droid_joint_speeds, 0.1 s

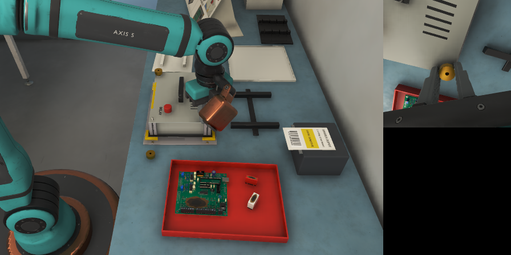R joints -20 -6 115 0 71 75, 552 180 71, 0 0 -100, 82 57 0, 24. Camera 582 -466 671, -8 70 -70, 99 11 0

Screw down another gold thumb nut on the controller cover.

[0.00, 0.01, -0.01, -0.01, 0.00, 2.07, 1.00]
